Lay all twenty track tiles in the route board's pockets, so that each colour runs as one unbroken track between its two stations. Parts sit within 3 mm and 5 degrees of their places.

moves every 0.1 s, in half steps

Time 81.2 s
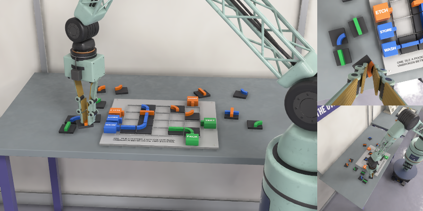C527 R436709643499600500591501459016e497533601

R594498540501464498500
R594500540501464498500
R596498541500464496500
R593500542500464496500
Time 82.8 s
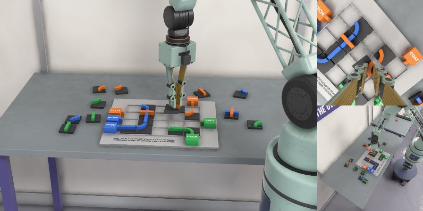C527 R517710676498600499579502561016e544520630

R536512517502484496500
R513504505
hold
hold
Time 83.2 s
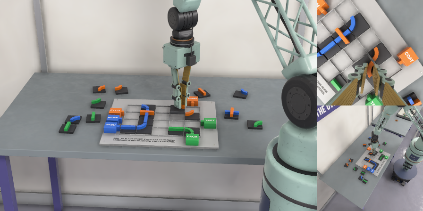C527 R520711678500600500576500565016e546521632

R497522501
R499540502500500500500
R499540502
R501522498
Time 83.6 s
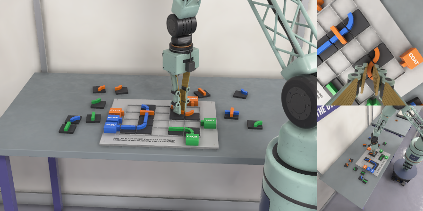C527 R520718678500600500576500565016e543525636

R501510498
R500506500500500500515
R500502500500500500508
hold
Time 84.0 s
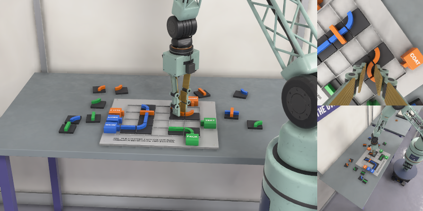C527 R520719678500600500576500565031e543526637

hold
hold
hold
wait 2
R500474500
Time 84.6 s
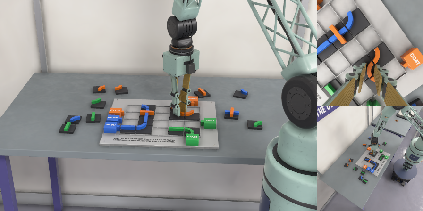C527 R520719678500600500576500565025e543526637

R502454505
R516460533500506500500
R531486566498512499503
R542500585498516499500
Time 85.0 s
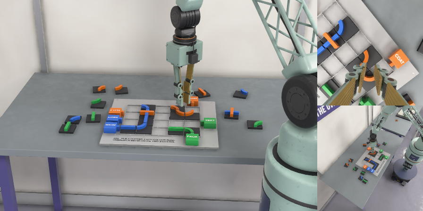C527 R525712687500600500580500560025e548523636

R544500588500516500500
R545500591502516501500
R545502591503516499500
R545500591503516499500
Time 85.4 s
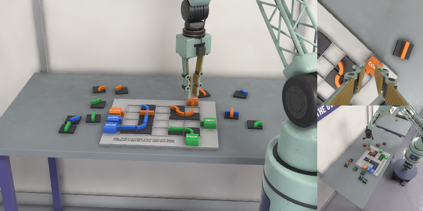C527 R533712704499600499586501552028e557528645

R543500590503514499500
R545502591503514499500
R543502587504516497500
R539512577504516497500
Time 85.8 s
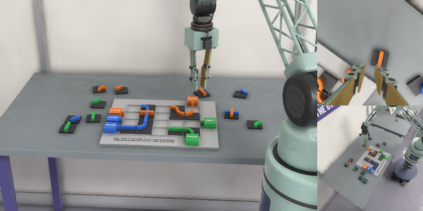C527 R544712725500600498592501540028e564535654

R530522563505512498500
R517518536504506500500
R505506512
hold
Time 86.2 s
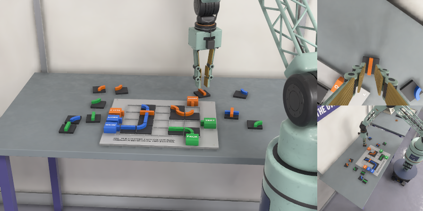C527 R547715732499600499593501536028e567540659

hold
hold
hold
R500522500
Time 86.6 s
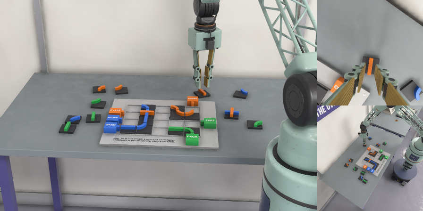C527 R547715732500600500593500536028e567540659

R500542500
R499538502
R499518502
hold
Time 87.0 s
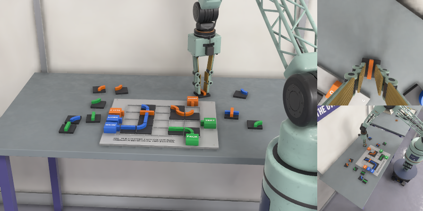C527 R547722732500600500593500536027e566544662

hold
R501500498
R501500498500500500472
R500500500
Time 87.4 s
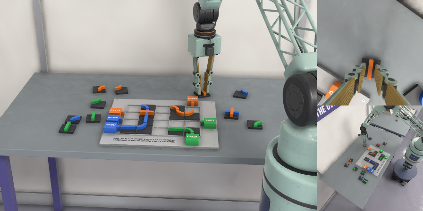C527 R547722732500600500593500536021e566544662

hold
hold
hold
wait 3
R500466500
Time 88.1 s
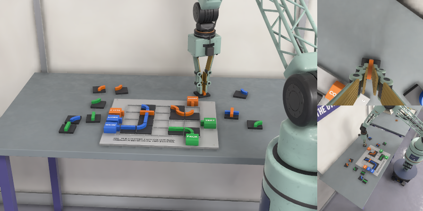C527 R547722732500600500593500536011e566544662

R498434495500502500500
R492430469500510500500
R482458439498520499500
R476482420498524499500
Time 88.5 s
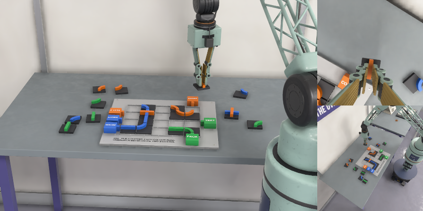C527 R545710725499600501596500529011e566534653

R473492414498524499500
R473500414496524498500
R474500412496524500500
R473500414496524500500
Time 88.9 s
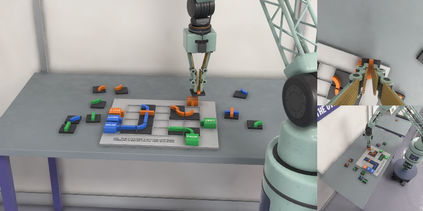C527 R539709707500600502599499511011e561526644

R473502414497524501500
R476510425496522500500
R482514439496518500500
R491512466495510502500
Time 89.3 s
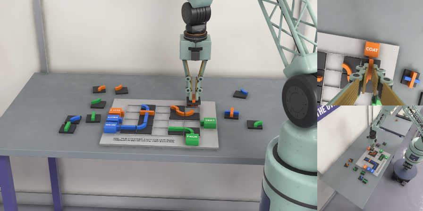C527 R534711690501600501600499494011e555522638

hold
R500500500497500501500
hold
hold
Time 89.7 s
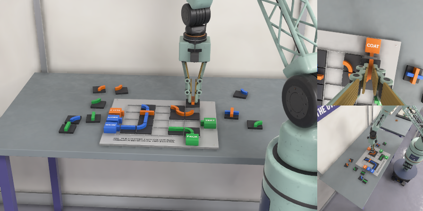C527 R533711689500600500600500493011e555522639

R500520500
R498540499
R497540501
R500524500
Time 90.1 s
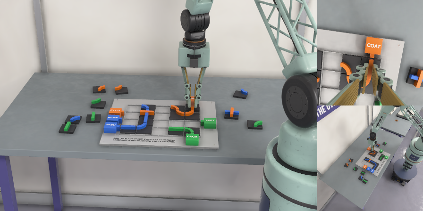C527 R533718689500600499600499493011e553527642

R500510500
R500506500502500501514
R500502500500500500509
hold
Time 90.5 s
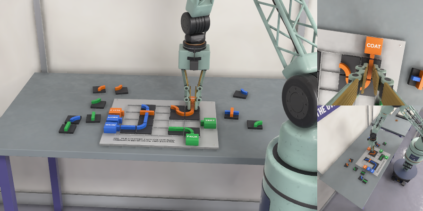C527 R533719689500600500600500493020e553528643

hold
hold
hold
R500474500
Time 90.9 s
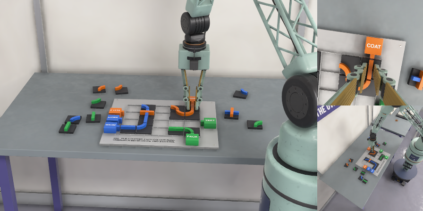C527 R533719689500600500600500493020e553528643

R505452503
R532458521500492500500
R561486543500484500511
R578500558499482502500
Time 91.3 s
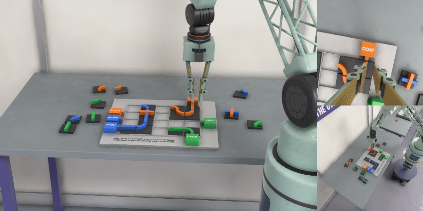C527 R540712694500600500600500499020e559523641

R581498560500482500500
R584500559501480498500
R584502559501480498500
R584502559501480498500
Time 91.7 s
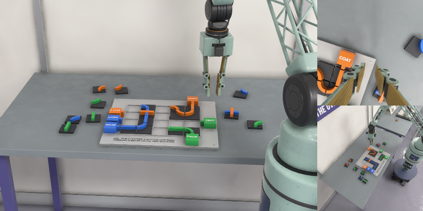C527 R557712706499600500599501513031e573526648

R581502560501480498500
R582500558502482496500
R584500559504482497500
R582502558504482497500
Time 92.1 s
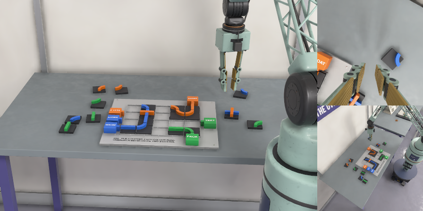C527 R575712719499600499596501528031e585530654

R582504558504482497500
R572512553502482496500
R558520541502484496500
R531518523
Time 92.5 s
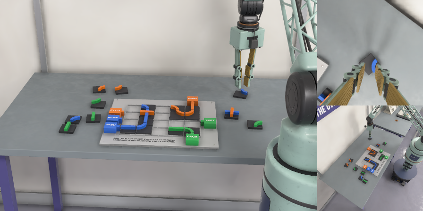C527 R591714730499600499591502540031e595536660

R512506508504498497500
hold
hold
hold
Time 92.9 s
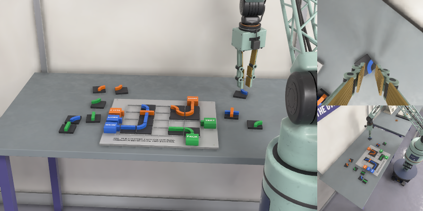C527 R592715731500600500591500541031e596536660

hold
R498522499
R498542499
R500538500
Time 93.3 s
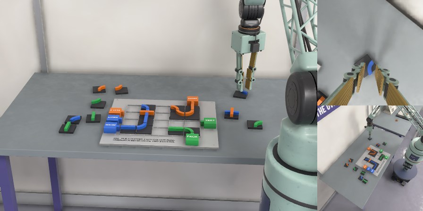C527 R592720731500600500591500541031e595539663

R500516500
R500502500
R500504500
hold
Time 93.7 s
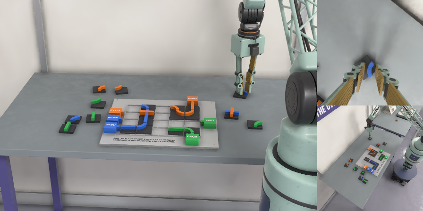C527 R592722731500600500591500541031e595540664

R500500500500498500469
hold
R500500500500500500500
hold
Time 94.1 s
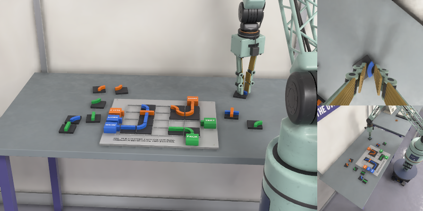C527 R592722731500600500591500542018e595540664

hold
hold
hold
hold
R500464500
